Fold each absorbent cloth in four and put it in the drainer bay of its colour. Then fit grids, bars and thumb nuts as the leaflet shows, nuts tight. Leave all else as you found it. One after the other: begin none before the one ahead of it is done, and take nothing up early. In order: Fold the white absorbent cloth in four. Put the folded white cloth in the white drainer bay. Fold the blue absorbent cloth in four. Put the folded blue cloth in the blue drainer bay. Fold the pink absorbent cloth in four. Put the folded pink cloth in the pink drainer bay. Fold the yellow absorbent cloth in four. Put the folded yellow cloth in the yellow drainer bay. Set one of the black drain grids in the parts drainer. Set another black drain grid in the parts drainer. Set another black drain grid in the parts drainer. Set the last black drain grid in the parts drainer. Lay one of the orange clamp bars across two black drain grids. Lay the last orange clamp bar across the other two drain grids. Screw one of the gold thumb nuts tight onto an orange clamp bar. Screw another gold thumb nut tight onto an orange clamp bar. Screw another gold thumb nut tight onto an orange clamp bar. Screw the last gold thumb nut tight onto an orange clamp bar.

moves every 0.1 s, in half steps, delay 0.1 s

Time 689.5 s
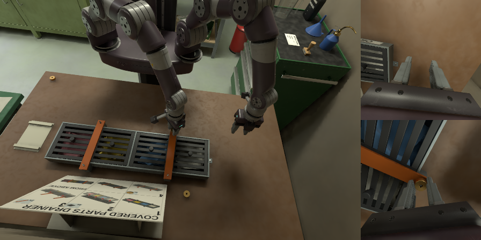C557 R508689354500600500465500594027e475579387 L579671345500600500600500490042e553558381

R498498502500616498500
R498498502500616498500
R498498502500614498500
R498498502500616500500
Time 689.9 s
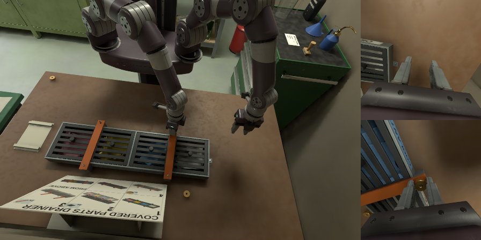C557 R508689354500600500545500589028e475579387 L579671345500600500600500490042e553558381

R498498502500614500500
R498498502500614500500
R498498500500614498500
R498498500500616500500
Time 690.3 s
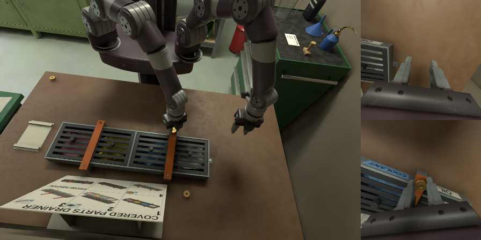C557 R508689354500600501596500528027e475579387 L579671345500600500600500490042e553558381

R496498502500614500500
R496500502500612500500
R496500502500614500500
R496498502500616500500
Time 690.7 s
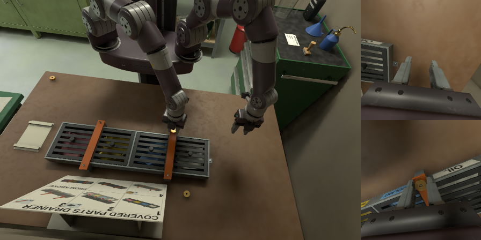C557 R508689354500600501586501448027e475579387 L579671345500600500600500490042e553558381

R498498502500614498500
R498498504498616498500
R498498504500616500500
R498498504500614500500
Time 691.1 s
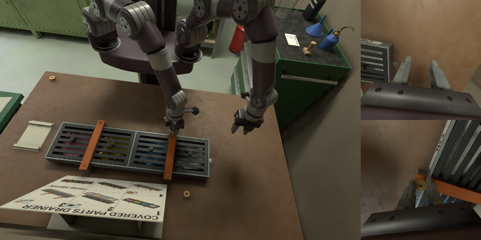C557 R508689354500600500520500402028e475579387 L579671345500600500600500490042e553558381

R498498502500614500500
R498498502500590500500
R498498502498548498500
hold
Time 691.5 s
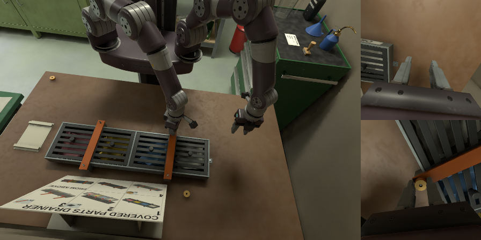C557 R508689354500600501452500412027e475579387 L579671345500600500600500490042e553558381

R498498502500502500500
hold
hold
hold
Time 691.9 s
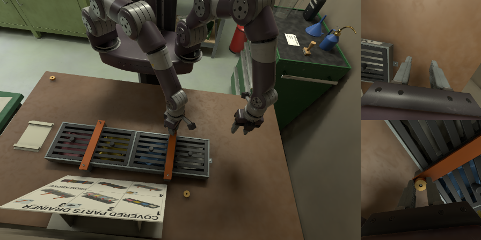C557 R508689354500600500450500413027e475579387 L579671345500600500600500490042e553558381

hold
R498498502500500500514
R498498502500498500511
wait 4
R498498502500476500500
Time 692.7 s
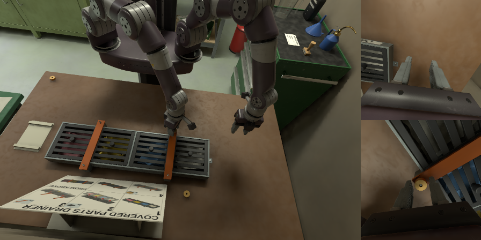C557 R508689354500600500451500413038e475579387 L579671345500600500600500490042e553558381

R498498502500432500500
R498498502500400500500
R498498502500388500500
R498498502500386500500
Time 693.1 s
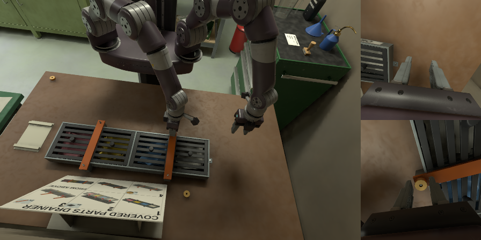C557 R508689354500600500500500400038e475579387 L579671345500600500600500490042e553558381

R498500502500386500500
R498500502500388500500
R498498502500386500500
R498498502498386500500
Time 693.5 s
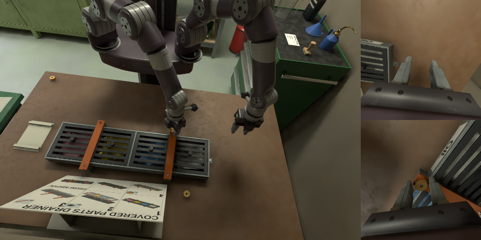C557 R508689354500600500574500432038e475579387 L579671345500600500600500490042e553558381

R498498502498388500500
R498498502500386500500
R498498502500388502500
R498498502500388502500
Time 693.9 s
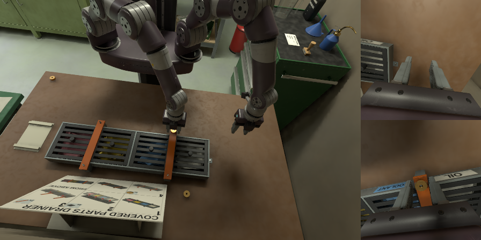C557 R508689354500600500600500508038e475579387 L579671345500600500600500490042e553558381

R498498502500386500500
R498498502500388500500
R498498502498388500500
R498498502498388500500
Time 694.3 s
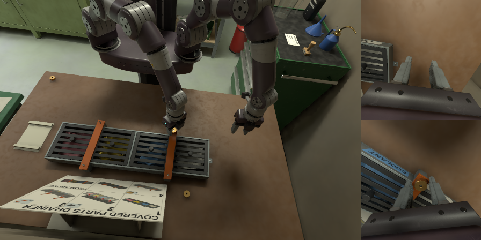C557 R508689354500600500562500579038e475579387 L579671345500600500600500490042e553558381

R498498502500388502500
R498498502500386502500
R498498502500388500500
R498498502498388500500
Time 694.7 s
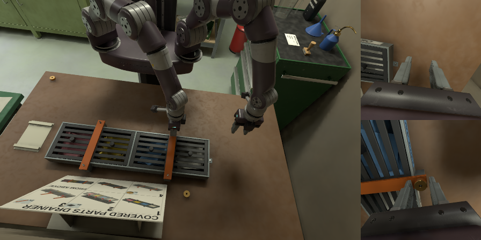C557 R508689354500600500485500599038e475579387 L579671345500600500600500490042e553558381

R498498502498386500500
R498498502500386500500
R498498502500386500500
R498498500498386500500
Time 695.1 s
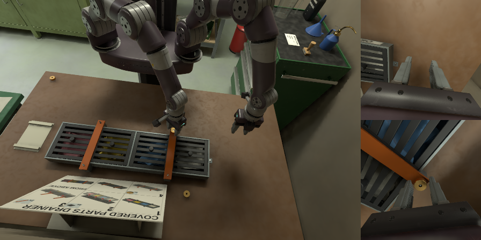C557 R508689354500600500417500555038e475579387 L579671345500600500600500490042e553558381

R498498502498388500500
R498498502500388500500
R498498502500388500500
R498498502500412500500
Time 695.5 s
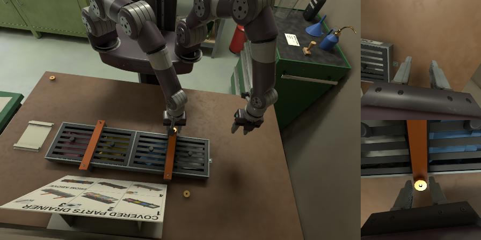C557 R508689354500600500403500477038e475579387 L579671345500600500600500490042e553558381

R498498502498456500500
hold
R498498502500500500500
R498498502500502500481
